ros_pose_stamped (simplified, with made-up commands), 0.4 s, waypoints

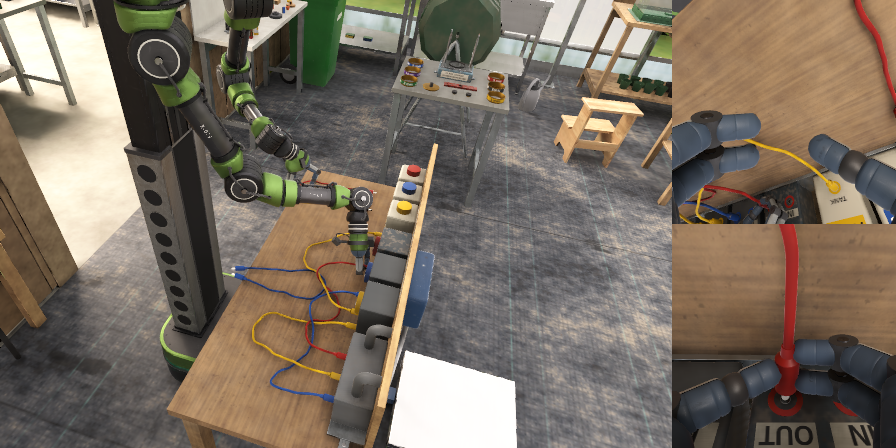R 567 -77 863, 22 2 -97, -11 99 -1, 7, tips 0 -11 127, 12 13 130, -12 13 131. L 301 146 939, 34 -12 -93, 61 78 12, 31, tips 0 25 129, 12 -23 130, -12 -23 130. Base. Camera 650 -1029 1895, -14 73 -67, 96 26 8
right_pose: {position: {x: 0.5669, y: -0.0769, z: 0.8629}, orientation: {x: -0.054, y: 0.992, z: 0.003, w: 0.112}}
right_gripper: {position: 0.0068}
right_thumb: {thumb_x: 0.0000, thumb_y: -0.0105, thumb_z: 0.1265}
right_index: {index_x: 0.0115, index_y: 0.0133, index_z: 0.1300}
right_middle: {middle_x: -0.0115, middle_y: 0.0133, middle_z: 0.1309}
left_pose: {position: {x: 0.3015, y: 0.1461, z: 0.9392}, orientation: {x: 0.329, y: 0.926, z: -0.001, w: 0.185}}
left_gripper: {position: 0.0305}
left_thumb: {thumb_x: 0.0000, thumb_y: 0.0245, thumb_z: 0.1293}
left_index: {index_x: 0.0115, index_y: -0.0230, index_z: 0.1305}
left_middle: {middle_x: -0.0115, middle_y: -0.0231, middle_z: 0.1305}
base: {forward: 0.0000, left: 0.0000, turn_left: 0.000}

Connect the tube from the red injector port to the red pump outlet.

right_pose: {position: {x: 0.5767, y: -0.0768, z: 0.8638}, orientation: {x: -0.054, y: 0.992, z: 0.003, w: 0.112}}
right_gripper: {position: 0.0000}
right_thumb: {thumb_x: 0.0000, thumb_y: 0.0024, thumb_z: 0.1184}
right_index: {index_x: 0.0115, index_y: 0.0008, index_z: 0.1232}
right_middle: {middle_x: -0.0115, middle_y: -0.0003, middle_z: 0.1231}
left_gripper: {position: 0.0309}
left_thumb: {thumb_x: 0.0000, thumb_y: 0.0243, thumb_z: 0.1293}
left_index: {index_x: 0.0115, index_y: -0.0229, index_z: 0.1306}
left_middle: {middle_x: -0.0115, middle_y: -0.0232, middle_z: 0.1304}
base: {forward: -0.0001, left: 0.0000, turn_left: 0.000}
